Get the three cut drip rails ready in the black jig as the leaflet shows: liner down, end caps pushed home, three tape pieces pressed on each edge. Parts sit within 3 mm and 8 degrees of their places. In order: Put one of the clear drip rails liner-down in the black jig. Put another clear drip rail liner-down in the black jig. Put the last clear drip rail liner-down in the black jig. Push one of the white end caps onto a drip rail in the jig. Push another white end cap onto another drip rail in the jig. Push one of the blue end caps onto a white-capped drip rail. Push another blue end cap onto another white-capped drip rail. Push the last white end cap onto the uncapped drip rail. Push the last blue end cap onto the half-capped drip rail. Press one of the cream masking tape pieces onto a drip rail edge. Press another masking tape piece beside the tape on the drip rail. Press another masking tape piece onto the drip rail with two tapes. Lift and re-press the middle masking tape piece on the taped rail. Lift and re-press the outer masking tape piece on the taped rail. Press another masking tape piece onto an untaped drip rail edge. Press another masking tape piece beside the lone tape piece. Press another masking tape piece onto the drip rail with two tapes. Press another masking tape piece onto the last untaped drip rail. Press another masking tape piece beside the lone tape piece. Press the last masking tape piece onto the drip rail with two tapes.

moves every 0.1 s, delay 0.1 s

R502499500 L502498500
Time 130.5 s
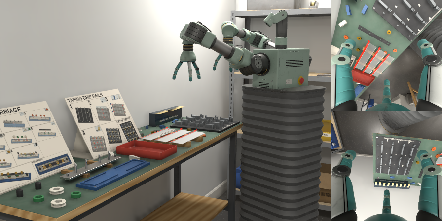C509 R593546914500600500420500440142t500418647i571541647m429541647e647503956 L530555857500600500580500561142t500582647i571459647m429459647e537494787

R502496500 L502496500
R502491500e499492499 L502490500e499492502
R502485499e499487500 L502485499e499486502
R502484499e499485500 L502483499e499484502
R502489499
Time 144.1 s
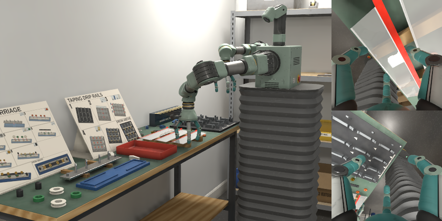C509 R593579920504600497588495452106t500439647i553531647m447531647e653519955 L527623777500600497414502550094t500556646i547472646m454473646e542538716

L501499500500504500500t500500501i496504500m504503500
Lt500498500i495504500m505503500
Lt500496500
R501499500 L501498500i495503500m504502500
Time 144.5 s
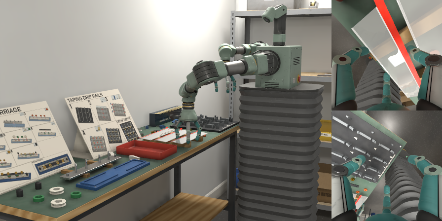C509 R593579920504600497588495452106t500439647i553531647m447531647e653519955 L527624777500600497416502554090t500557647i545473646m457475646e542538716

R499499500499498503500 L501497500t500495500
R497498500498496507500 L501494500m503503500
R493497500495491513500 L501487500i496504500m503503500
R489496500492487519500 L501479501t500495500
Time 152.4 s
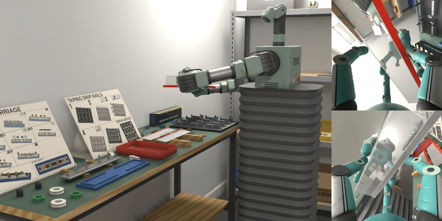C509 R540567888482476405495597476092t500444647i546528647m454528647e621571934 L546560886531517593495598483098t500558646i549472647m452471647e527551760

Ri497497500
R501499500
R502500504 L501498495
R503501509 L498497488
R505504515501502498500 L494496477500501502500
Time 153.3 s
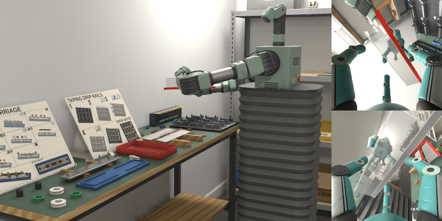C509 R541570895476480405501598480092t500444647i546528647m454527647e623570936 L542560874535522591488598482105t500561646i553469647m448470647e528553752

R503515516513518473500 L477522439490525524500
R501515512514520470500e539476527 L476526438489529527500
R501515510515522468500 L476527438488531529500
R500514510515522468500 L476528438487531530500
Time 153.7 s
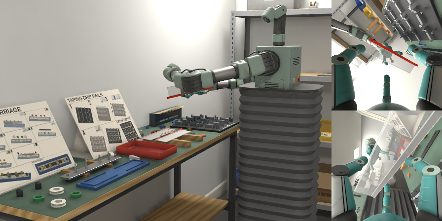C509 R541577900456504410527596491092t500444647i546528647m454527647e636566944 L534568855549541577458588479106t500561646i553469647m447469647e530550743

R500515509516523468500 L476529438486531530500
R499514509516522468500 L476530438486531530500
R499514508516522468500 L476530438486531530500
R498514508515522468500 L476530438486531531500
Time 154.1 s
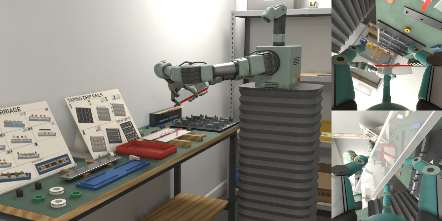C509 R540583903443537427559581496092t500444647i546528647m454527647e644553951 L527579834553567552426567488106t500561646i553469647m447469647e529541742

R498515508515523468500 L476530437486531531500
R497515508516523468500 L477531437486531531500
R497514508516522468500 L478531438486532531500
R497515508516522467500 L478531438486531531500
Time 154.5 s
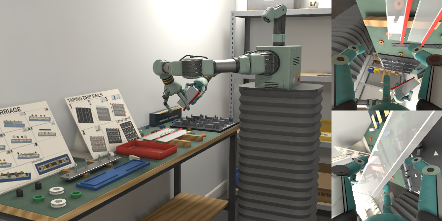C509 R539590907447568449582557490092t500444647i545527647m454527647e639535953 L519590814539589525408538510106t500561646i553469647m447469647e530534738

R497515509516523467500 L479532440487530530500
R496516509517523467500e443458464 L481535446488527527500
R495516509517523468500e439467457 L485538455490523522500
R496518509516522469500e438479453 L490539468493516516500e505507490
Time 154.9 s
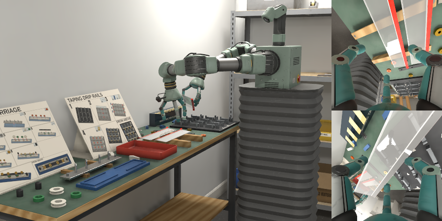C509 R538596910467591473593527476092t500444647i545527647m454527647e624519945 L511601795513599503408511537106t500561646i553469647m447469647e533531731

R496520508515520470500e441493451 L494538479495511511500
R497525506513517475500e449512458 L498531489
R498530504510513480500e457526465 L500524496
R500534503507509486500e469531474 L502514499
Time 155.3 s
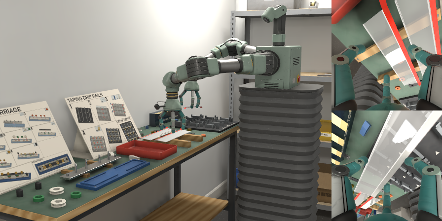C509 R537604913495600493591502458091t500444647i545527647m454527647e606514931 L508613787501600497412502548106t500561646i553469647m447469647e535533727

R501534502504506492500
R502529501
R502522500501501499500
hold
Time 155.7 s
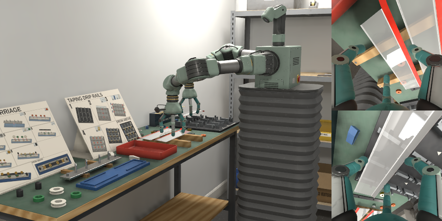C509 R537614914504600497587495452091t500444647i545527647m454527647e598522925 L508616787500600497412502548106t500561646i553469647m447469647e535535727

R501505500
hold
hold
hold
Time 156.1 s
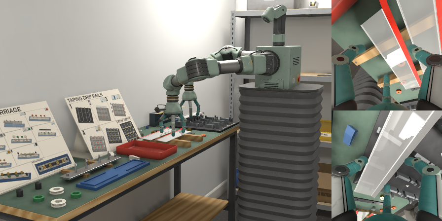C509 R537617914504600498588495452091t500444647i545527647m454527647e597525925 L508616787500600497412502548106t500561646i553469647m447469647e535535727

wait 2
L501498501
R502498501 L501498502
R502498502
hold
R502499501
hold
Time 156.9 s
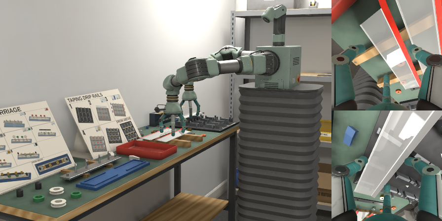C509 R537617914504600498588495452091t500444647i545527647m454527647e597525925 L508616788500600497412502548106t500561646i553469647m447469647e534535728

hold
R503503500501500500500 L505499506
R503507500 L508500512501500500500
R503511500e498516499 L512501520
R502511500501500500500e498518499 L514502526502500499500
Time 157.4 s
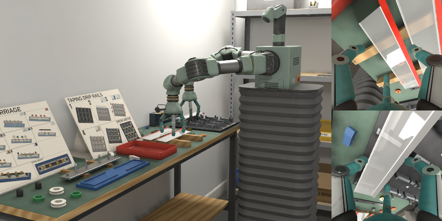C509 R537618914504600498588495452091t500444647i545527647m454527647e597525925 L509616789500600497412502548106t500561646i553469647m447469647e534535728

R502509500 L516503529502500499500
R502507500 L517504530502500499500
L518504530503500499500
L518504529
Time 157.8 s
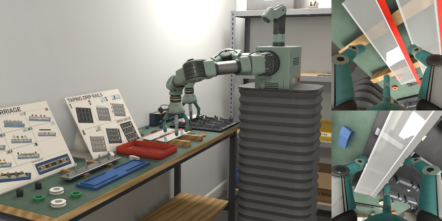C509 R537621915505600499588496452091t500444647i545527647m454527647e597529925 L513618797501600499412502548106t500561646i553469647m447469647e532537734

L515506526502500499500
R502499500 L513509521502500499500
L508511514
L505511507t500494500i497502500m503502500
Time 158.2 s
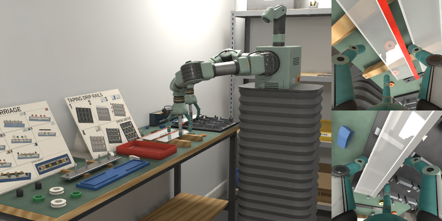C509 R537622914504600499588496452091t500444647i545527647m454527647e597530925 L518620806503600501412502548106t500561646i553469647m447469647e530540739

Rt500503500i499498500m501499500 L503508502500498500500i490506500m509506500
Rt500500499i503500500m498500500 L502504500500496500500
Rt500498500i505502500m496502500 L501500500500495500500i496502500m504502500
Rt500498500i505502500m495502500 L501499500500494500500t500503500i497502500m504502500
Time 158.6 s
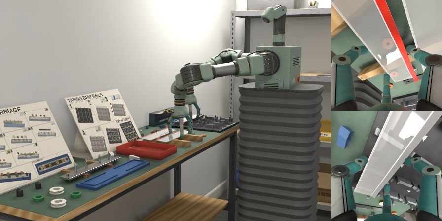C509 R537622914504600499588496452092t500444647i545527647m454527647e597530925 L519623808503600502412502547094t500557646i546473647m453472647e529542741

Ri504502500 Lt500499501i497502500m504503500
Ri502501500 Li496503500
Ri502501500 Lt500495500i496503500m504503500
R502498500i502500500 Li496502500
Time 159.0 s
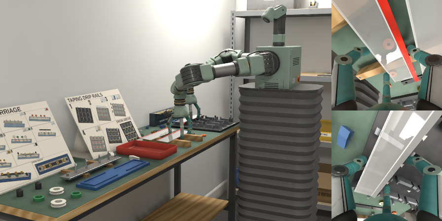C509 R537622914504600499588496452099t500442647i549529647m450529647e597530925 L519623808503600502409502542090t500558647i543475647m456473647e530542740

R502494500i503500500 L501497500m504503500
R502488500 L501494500t500495500i497502500
R503479500499499502500 L501488501
R504470500498498504500t500497500i504502500m498501500 L502481501i497503499m503504499
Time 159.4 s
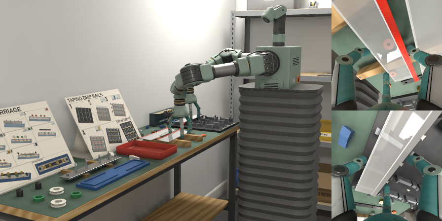C509 R538620914504600499588496452100t500442647i551529647m450529647e597529925 L518623808503600502409502542087t500557647i541475647m457474647e530542740

R506464501497495509500i502502500 L503473505501498498500
R510462502495491514500 L505466510502495496500
R514464502492486521500 L508461519504491491500t500495500i497504500m502502500
R518467502489482527500 L510458528506486486500
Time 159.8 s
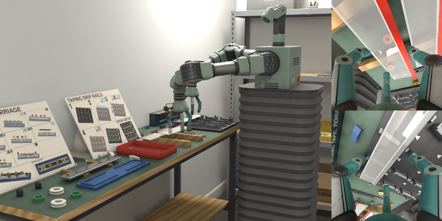C509 R539610914494600496591503458105t500439647i553531647m448530647e603522931 L519615809506600504408504539085t500556647i541475646m459476646e529539740

R520470502487479532500 L513459538508481480500
R521472501485478535500 L515461545510477476500
R521474501485477536500 L517463550511474473500
R520475501485477536500 L518464551512473472500
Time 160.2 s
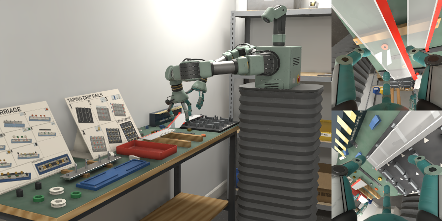C509 R544600914464590477592531477105t500439647i553531647m448530647e625521946 L523602822525596516404521520084t500556647i541475647m460476646e528537744

R520475501486477535500 L518464551512473472500
R519476502486478535500 L518465550512473472500e498518517
R518476502487479534500 L517466549512474472500e499518515
R517477503487479534500 L517467548512474473500
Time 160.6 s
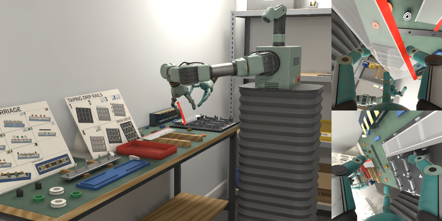C509 R549592914442566452578562492105t500439647i553531647m448530647e648534955 L530591839545581538413549497084t500556647i541475647m460476646e527542749

R516477503487479534500 L518467549512474473500
R516477502486478535500 L519466549512473473500
R516476501485477536500 L520465551512473472500
R516475501484477537500 L520465551513473471500
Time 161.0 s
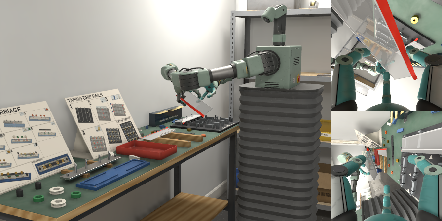C509 R554584914437536431552586498105t500439647i553531647m448530647e660549955 L536580856551560561435574482084t500556647i541475647m460476646e527549753

R515475499484477537500 L520465551513472471500
R514475497484477536500 L520466551513472471500
R510477491486479532500 L519468547512474473500
R506479483488483527500 L518471542511477476500
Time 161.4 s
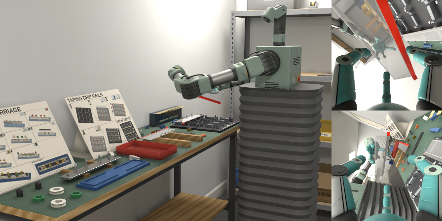C509 R559576914450500413516598491105t500439647i553531647m448530647e658562951 L542568874544535582468592478084t500556647i540475647m460476646e529558756

R498483469491487520500 L514476532508482481500
R491486457494492513500 L512481523506487486500
R487489450497495507500 L508487513504492491500
R485491449e482509491
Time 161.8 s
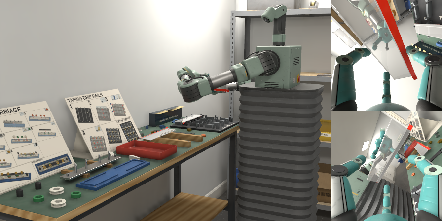C509 R558570905465482408496598483105t500439647i553531647m448530647e649569947 L546561885533520592492598482084t500556647i540475647m460476646e530562761

R487493457e484506493
R490495467500500501500e487504494 L502498500
R494497479
hold
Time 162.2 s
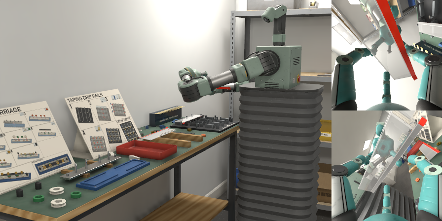C509 R554569892466481408494598482105t500439647i553531647m448530647e645571945 L546560886531517593495598483084t500556647i540475647m460476646e530562761

R500498495
hold
hold
hold
hold
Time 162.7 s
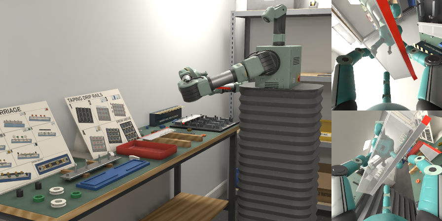C509 R553568890466481408494598482105t500439647i553531647m448530647e644572944 L546560886531518593495598483084t500556647i540475647m460476646e530562762

hold
R500499498 L501499498
L501499497
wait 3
R500498496500501500500
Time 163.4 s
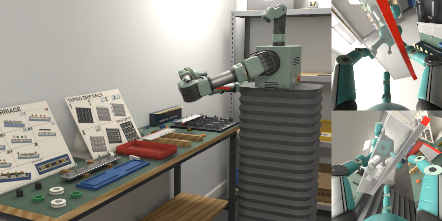C509 R553568890466481408494598482105t500439647i553531647m448530647e644572944 L546560885531518593495598483084t500556647i540475647m460476646e530562761

R499498493499502501500
R498497488498504502500
R498497484497505503500
R498497484497505502500
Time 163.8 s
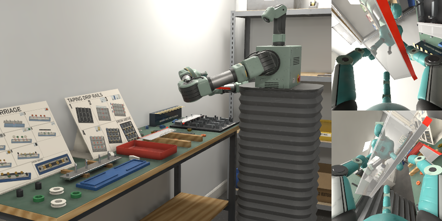C509 R552568888464479409492598481105t500439647i553531647m448530647e644573944 L546560885531518593495598483084t500556647i540475647m460476646e530562761

R498497487498504502500
R499497492499503501500
R500498495
hold
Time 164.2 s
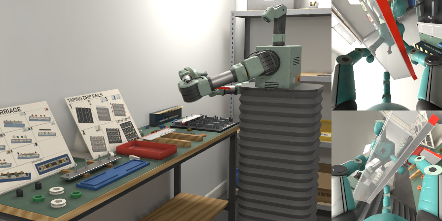C509 R552568884461477411489597479105t500439647i553531647m448530647e645576942 L546560885531518593495598483084t500556647i540475647m460476646e530562761

Rt500506500i497498500m503498500
Rt500507500i491494500m509495500
Ri491494500
Rt500502500i496498500m503498500
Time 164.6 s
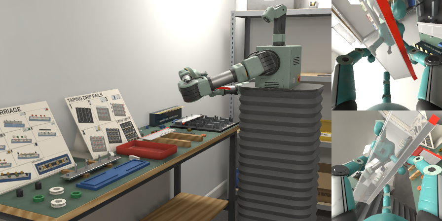C509 R551568884460477411489597479095t500444647i549528647m452528647e645576942 L546560885531518593495598483084t500556647i540475647m460476646e530562761

Rt500496500i496498500m503498500
Rt500499500i498498500
Rt500501500i496497500m504497500
Rt500504500i496497500m504497500
hold
Ri496497500m504497500
Rt500503500
Rm504497499
Rt500504500i496497499
Li498503500m501501500
Lt500499500i503500500m496499500
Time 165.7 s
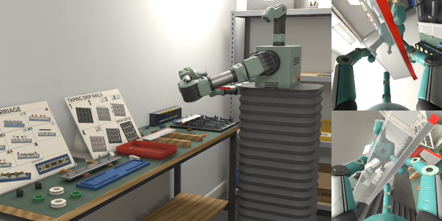C509 R551568884460477411489597479088t500444647i544526647m457526647e645576942 L546560885531517593495598483084t500556647i540475647m460476646e530562761

Rt500504500i496497500m504497500 Lt500502500i509497500m491496500
Lt500504500i511496500m489495500
Lt500504500i510496500m490495500
Rt500505500m503496500 Li505497500m495497500
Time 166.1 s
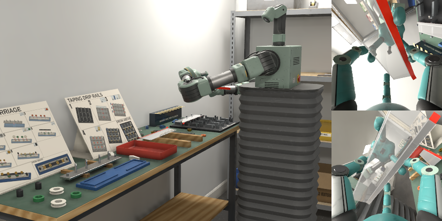C509 R551568884460477411489597479087t500444647i542525647m458526647e645576942 L546560885531518593495598483098t500558647i549472647m451472647e530562761

Lt500501500m498499500
hold
R502499501 L500498497
R504501506 L499497492
R507503512500501499500 L496496483500501501500
R510506518501503496500 L491496472500502503500
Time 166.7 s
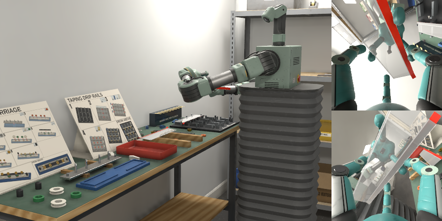C509 R552568884460477411489597479086t500444647i542525647m459526647e646576942 L546560885531518593495598483104t500560647i552470647m448470647e530562761

R512509522503506490500 L484500461498506506500t500501500i501500500m499499500
R514512524505509484500 L478505453495511511500
R513514522508513477500 L472512448493517517500
R512516519510516471500 L467519446491523523500m499500500
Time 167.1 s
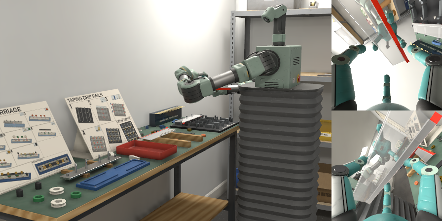C509 R555571891454482413497598482086t500444647i542525647m459526647e652573945 L541560874535522591488598481105t500560647i552470647m448470647e531562752

R510516515511519467500 L464524445489527526500
R509517512512521465500 L462527445488530528500
R508515511512520467500e514439519 L463526447488530528500
R507513510510519470500e503439515 L467524452489527525500
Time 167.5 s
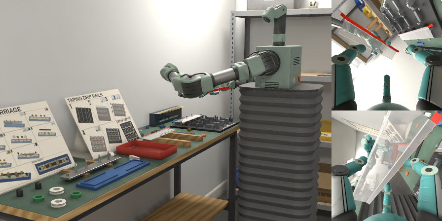C509 R557578897437511423528596491086t500444647i542525647m459526647e664560952 L530568857549542577458588478105t500561647i553470647m447470647e530554748

R506511510509517473500e494439511 L471521457490524523500
R506511508508516475500e488442507 L473520461490522522500
R506510508508515475500e481438504 L475519463490522521500e496481509
R505510507508515475500e472433499 L475520463490521521500e495477510
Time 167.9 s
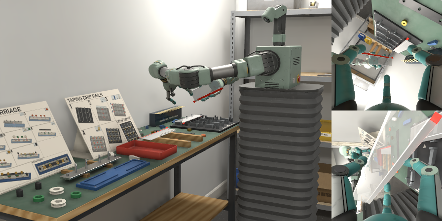C509 R559583900432540439555583493086t500444647i542525647m459526647e664541956 L520577842553563556431571486105t500561647i553470647m447470647e527545750

R504510507509515475500e463425493 L475521463490521521500
R505510508509515474500e457422486 L473521461490522522500
R505512509510516472500e456436483 L472522458490524523500
R506514511511519469500e459457483 L470525454489526526500
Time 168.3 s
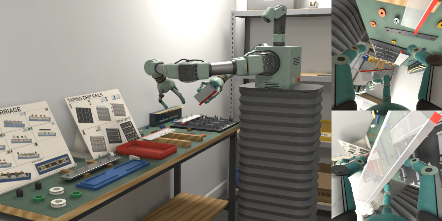C509 R560588903438563454574566489086t500444647i542525647m459526647e655519955 L511584830548580537415552498105t500561647i553470647m447470647e526538751

R505516512512521467500e458478484 L468527450488528528500
R504517513513522465500e454491484 L467529448488529529500
R504518512513522464500e451500484 L467531448487529529500
R504519510512521465500e448506482 L470535453489527526500
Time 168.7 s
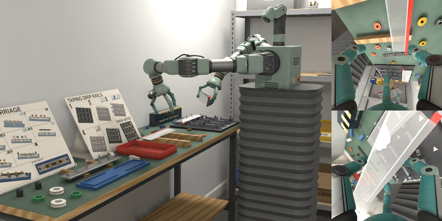C509 R562594907457586474590538478086t500444647i542525647m459526647e642508950 L500594814529595515406526520105t500561647i553470647m447470647e526533749

R504521509512520466500e445512479 L475538461490523522500
R504526508510517470500e449519480 L483540472493517516500
R504532506508514476500 L490539482495511511500
R504536504506510483500 L496532490
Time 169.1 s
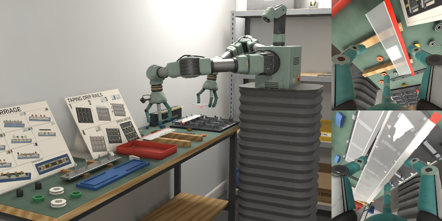C509 R564602911489599492591507460086t500444647i542525647m459526647e626510945 L490606800506600499410505544105t500561647i553470647m447470647e528534744

R503536503504506490500 L499523496
R503530502 L501513499
R502523501
R502513500 L502501500
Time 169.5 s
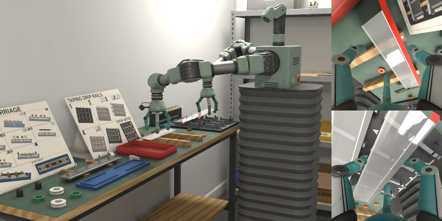C509 R565613912504600498588495452086t500444647i542525647m459526647e617517941 L488615797501600496412502548105t500561647i553470647m447470647e528538743

R502506500
hold
hold
hold
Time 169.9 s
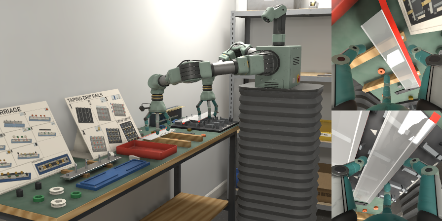C509 R565617913504600498588495452086t500444647i542525647m459526647e616520941 L489616797500600497412502548105t500561647i553470647m447470647e528539743

hold
hold
R502499501 L502498501
hold
hold
L501498501
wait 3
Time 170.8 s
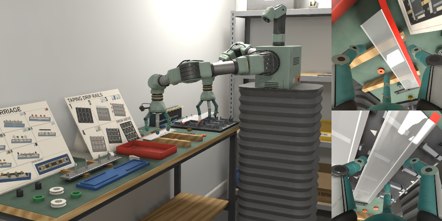C509 R565617913504600498588495452086t500444647i542525647m459526647e616520941 L489616798500600497412502548105t500561647i553470647m447470647e528539744

hold
R502503501499500499500 L505499506
R502508501498500499500 L508500512501500500500
R502513501497500498500 L512502520502500500500
R502514501 L515503526502500499500
